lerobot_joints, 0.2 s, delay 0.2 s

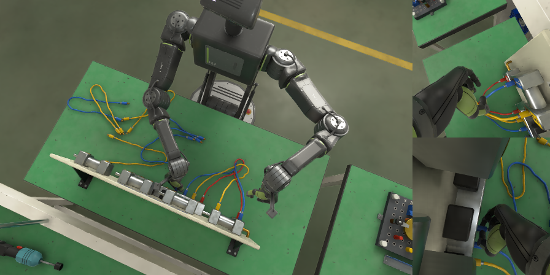R joints 76 -2 -71 48 -125 88 -20, 642 21 899, 43 50 -75, -19 -76 -62, 0, tips 13 36 105, 19 57 108, 7 45 63, -10 44 56, -22 42 51. L joints 105 52 -87 83 -92 98 -48, 556 313 1083, 29 -53 -79, 5 -82 57, 15, tips 17 -26 106, 17 -68 107, 6 -44 74, -10 -41 66, -21 -39 59. Torso joints 400. Base. Camera 642 158 2110, -22 -9 -97, -39 92 0
{"right_j1.pos": 76.5, "right_j2.pos": -1.8, "right_j3.pos": -70.8, "right_j4.pos": 47.5, "right_j5.pos": -125.0, "right_j6.pos": 88.1, "right_j7.pos": -19.6, "right_grip.pos": 0, "right_thumb_x.pos": 13.2, "right_thumb_y.pos": 36.0, "right_thumb_z.pos": 105.2, "right_index_x.pos": 18.8, "right_index_y.pos": 57.1, "right_index_z.pos": 107.6, "right_middle_x.pos": 6.6, "right_middle_y.pos": 44.8, "right_middle_z.pos": 62.6, "right_ring_x.pos": -10.0, "right_ring_y.pos": 43.6, "right_ring_z.pos": 56.3, "right_little_x.pos": -21.9, "right_little_y.pos": 41.7, "right_little_z.pos": 50.8, "left_j1.pos": 105.1, "left_j2.pos": 52.5, "left_j3.pos": -87.1, "left_j4.pos": 83.1, "left_j5.pos": -92.1, "left_j6.pos": 97.8, "left_j7.pos": -48.1, "left_grip.pos": 15, "left_thumb_x.pos": 17.4, "left_thumb_y.pos": -26.0, "left_thumb_z.pos": 106.1, "left_index_x.pos": 17.3, "left_index_y.pos": -67.8, "left_index_z.pos": 107.5, "left_middle_x.pos": 6.4, "left_middle_y.pos": -43.8, "left_middle_z.pos": 74.0, "left_ring_x.pos": -9.7, "left_ring_y.pos": -40.5, "left_ring_z.pos": 65.6, "left_little_x.pos": -21.1, "left_little_y.pos": -39.5, "left_little_z.pos": 59.2, "t1.pos": 399.6, "forward.pos": 0.0, "left.pos": 0.0, "turn_left.pos": 0.0}

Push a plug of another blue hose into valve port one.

{"right_j1.pos": 79.2, "right_j2.pos": -5.0, "right_j3.pos": -73.9, "right_j4.pos": 39.0, "right_j5.pos": -121.3, "right_j6.pos": 85.3, "right_j7.pos": -21.9, "right_grip.pos": 0, "right_thumb_x.pos": 20.5, "right_thumb_y.pos": 58.8, "right_thumb_z.pos": 89.7, "right_index_x.pos": 23.5, "right_index_y.pos": 33.8, "right_index_z.pos": 90.9, "right_middle_x.pos": 6.6, "right_middle_y.pos": 44.8, "right_middle_z.pos": 62.7, "right_ring_x.pos": -10.1, "right_ring_y.pos": 43.6, "right_ring_z.pos": 56.2, "right_little_x.pos": -21.4, "right_little_y.pos": 41.4, "right_little_z.pos": 51.1, "left_j1.pos": 104.9, "left_j2.pos": 52.3, "left_j3.pos": -87.2, "left_j4.pos": 82.6, "left_j5.pos": -92.2, "left_j6.pos": 97.6, "left_j7.pos": -48.4, "left_grip.pos": 15, "left_thumb_x.pos": 17.4, "left_thumb_y.pos": -25.5, "left_thumb_z.pos": 105.9, "left_index_x.pos": 17.7, "left_index_y.pos": -68.2, "left_index_z.pos": 107.7, "left_middle_x.pos": 5.7, "left_middle_y.pos": -44.0, "left_middle_z.pos": 74.0, "left_ring_x.pos": -9.7, "left_ring_y.pos": -40.5, "left_ring_z.pos": 65.1, "left_little_x.pos": -20.9, "left_little_y.pos": -39.5, "left_little_z.pos": 59.4, "t1.pos": 400.2, "forward.pos": 0.1, "left.pos": 0.0, "turn_left.pos": 0.0}
